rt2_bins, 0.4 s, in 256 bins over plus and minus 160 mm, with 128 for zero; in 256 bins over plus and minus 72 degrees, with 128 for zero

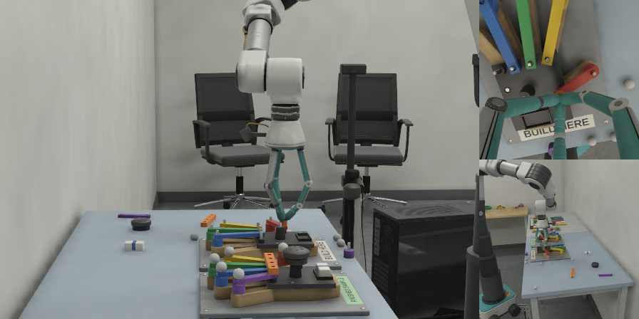R 308 -329 81, 0 0 -100, -98 -21 0, 0, tips 0 -5 200, 5 3 199, -4 4 199. Base. Camera 1352 867 458, -60 -78 -16, -79 61 0

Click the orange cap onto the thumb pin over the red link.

0 127 128 124 128 128 128 255 128 128 128 128 128 128 128 128 128 128 128 128
